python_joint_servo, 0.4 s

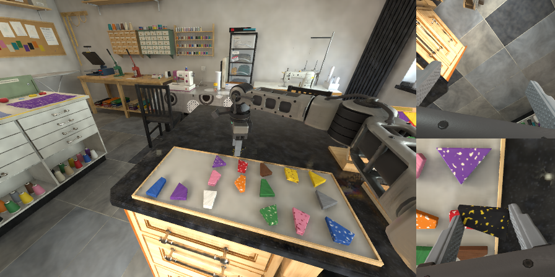R joints 93 47 -92 72 -89 91 -40, 538 -331 75, 1 -1 -100, 90 -43 1, 59. L joints 15 141 34 99 -24 115 -145, 218 263 433, 0 0 -100, 0 100 0, 110. Torso joints 450. Base. Head -23 31. Camera 123 -35 412, 79 -34 -51, -39 -92 0
right.servo_j([1.622, 0.827, -1.606, 1.250, -1.553, 1.585, -0.704])
right.gripper.move(0.059)
left.servo_j([0.255, 2.454, 0.586, 1.729, -0.423, 2.009, -2.525])
left.gripper.move(0.110)
torso.move(0.450)
base.move(0.000, 0.000, 0.000)
head.move(-0.403, 0.535)

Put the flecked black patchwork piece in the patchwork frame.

right.servo_j([1.633, 1.237, -1.581, 1.660, -1.550, 1.619, -0.461])
right.gripper.move(0.051)
